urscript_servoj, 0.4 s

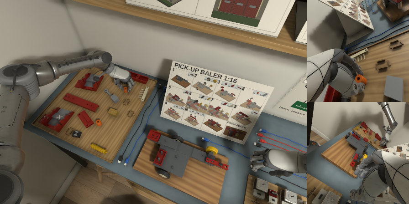R joints 53 55 -45 89 108 -81 -65, 633 -249 149, 0 1 -100, -23 97 1, 40, tips 14 23 134, 25 79 135, 6 79 135, -11 79 131. L joints 50 69 -65 71 121 -47 -62, 659 481 33, 0 0 -100, -58 82 0, 16, tips 16 -35 134, 26 -67 135, 7 -66 135, -11 -46 60. Torso joints 807. Base. Camera 274 -42 852, 42 35 -84, 61 -79 -2
servoj([0.9312, 0.9578, -0.7777, 1.5617, 1.8799, -1.4176, -1.1401]) # right
rq_move(158) # right
set_thumb([0.014, 0.023, 0.134]) # right
set_index([0.025, 0.079, 0.135]) # right
set_middle([0.006, 0.079, 0.135]) # right
set_ring([-0.011, 0.079, 0.131]) # right
servoj([0.8694, 1.1975, -1.1350, 1.2338, 2.1171, -0.8241, -1.0814]) # left
rq_move(216) # left
set_thumb([0.016, -0.035, 0.134]) # left
set_index([0.026, -0.067, 0.135]) # left
set_middle([0.007, -0.066, 0.135]) # left
set_ring([-0.011, -0.046, 0.060]) # left
set_torso([0.807])
set_base([0.000, 0.000, 0.0000])

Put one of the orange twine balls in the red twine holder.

servoj([0.9337, 0.9588, -0.7776, 1.5635, 1.8817, -1.4203, -1.1361]) # right
rq_move(157) # right
set_ring([-0.011, 0.080, 0.131]) # right
servoj([0.9374, 1.3140, -1.2385, 1.5584, 2.0385, -0.7118, -0.8774]) # left
rq_move(252) # left
set_thumb([0.017, -0.047, 0.130]) # left
set_index([0.025, -0.060, 0.133]) # left
set_middle([0.007, -0.060, 0.132]) # left
set_ring([-0.011, -0.047, 0.060]) # left
set_torso([0.805])
set_base([0.000, 0.000, -0.0001])
